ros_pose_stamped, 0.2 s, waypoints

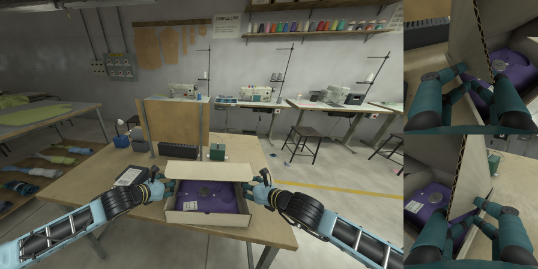R 536 -151 144, 77 43 -47, 49 -87 0, 0, tips 19 -3 130, 19 12 129, -19 8 129, -19 -1 128. L 534 150 140, 77 -43 -47, -49 -87 0, 0, tips 19 2 130, 19 -13 129, -19 -5 130, -19 5 130. Base. Camera 142 5 582, 88 5 -47, 5 -100 0
right_pose: {position: {x: 0.5363, y: -0.1509, z: 0.1442}, orientation: {x: -0.829, y: -0.216, z: -0.499, w: 0.128}}
right_gripper: {position: 0.0000}
right_thumb: {thumb_x: 0.0194, thumb_y: -0.0031, thumb_z: 0.1302}
right_index: {index_x: 0.0186, index_y: 0.0116, index_z: 0.1291}
right_middle: {middle_x: -0.0186, middle_y: 0.0084, middle_z: 0.1294}
right_ring: {ring_x: -0.0186, ring_y: -0.0011, ring_z: 0.1284}
left_pose: {position: {x: 0.5343, y: 0.1503, z: 0.1400}, orientation: {x: 0.830, y: -0.218, z: 0.497, w: 0.130}}
left_gripper: {position: 0.0000}
left_thumb: {thumb_x: 0.0191, thumb_y: 0.0021, thumb_z: 0.1297}
left_index: {index_x: 0.0186, index_y: -0.0130, index_z: 0.1286}
left_middle: {middle_x: -0.0186, middle_y: -0.0046, middle_z: 0.1297}
left_ring: {ring_x: -0.0186, ring_y: 0.0049, ring_z: 0.1302}
base: {forward: 0.0000, left: 0.0000, turn_left: 0.000}

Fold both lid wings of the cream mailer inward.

right_pose: {position: {x: 0.5289, y: -0.1510, z: 0.1234}, orientation: {x: -0.833, y: -0.231, z: -0.485, w: 0.136}}
right_thumb: {thumb_x: 0.0185, thumb_y: 0.0192, thumb_z: 0.1159}
right_index: {index_x: 0.0196, index_y: -0.0212, index_z: 0.1102}
right_middle: {middle_x: -0.0186, middle_y: -0.0206, middle_z: 0.1095}
right_ring: {ring_x: -0.0186, ring_y: 0.0265, ring_z: 0.1069}
left_pose: {position: {x: 0.5269, y: 0.1508, z: 0.1211}, orientation: {x: 0.834, y: -0.234, z: 0.481, w: 0.135}}
left_thumb: {thumb_x: 0.0183, thumb_y: -0.0190, thumb_z: 0.1147}
left_index: {index_x: 0.0186, index_y: 0.0174, index_z: 0.1109}
left_middle: {middle_x: -0.0186, middle_y: 0.0264, middle_z: 0.1072}
left_ring: {ring_x: -0.0186, ring_y: -0.0272, ring_z: 0.1068}
